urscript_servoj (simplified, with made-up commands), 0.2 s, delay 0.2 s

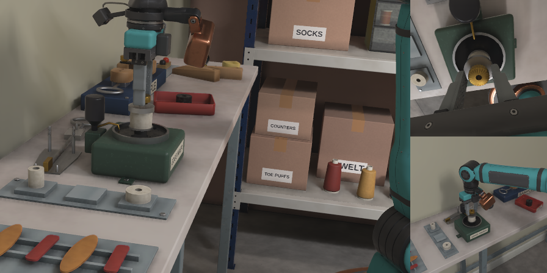R joints -50 4 92 0 83 -155, 471 495 135, -1 1 -100, 43 -90 -1, 38. Camera -197 1373 414, 49 -82 -30, -84 -53 7
servoj([-0.8760, 0.0753, 1.6099, 0.0072, 1.4521, -2.7094])
rq_move(167)

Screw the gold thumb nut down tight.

servoj([-0.8787, 0.0748, 1.6104, 0.0010, 1.4506, -2.9233])
